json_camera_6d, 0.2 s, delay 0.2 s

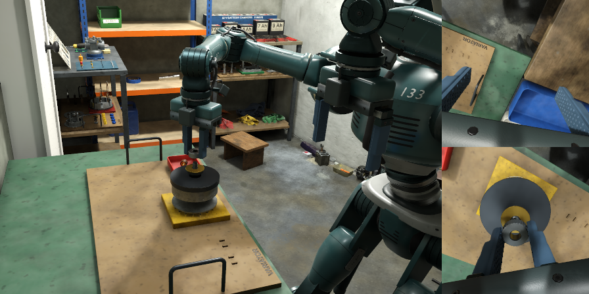R -60 9 1011, -4 91 41, 86 24 -46, 31. L 197 1 688, -4 92 40, 48 37 -79, 110. Base. Camera 599, 4 -91 -41
{"right": {"position": [-0.060, 0.009, 1.011], "rotation": [0.515, -0.332, 0.790, 0.856, 0.238, -0.458], "gripper": 0.031}, "left": {"position": [0.197, 0.001, 0.688], "rotation": [0.876, -0.161, 0.455, 0.481, 0.370, -0.795], "gripper": 0.110}, "base": [0.000, 0.000, 0.000]}

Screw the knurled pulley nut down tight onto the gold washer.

{"right": {"position": [-0.061, 0.031, 1.021], "rotation": [0.515, -0.330, 0.791, 0.856, 0.240, -0.458], "gripper": 0.000}, "left": {"position": [0.196, 0.000, 0.688], "rotation": [0.876, -0.161, 0.455, 0.481, 0.369, -0.795], "gripper": 0.110}, "base": [0.000, 0.000, 0.000]}
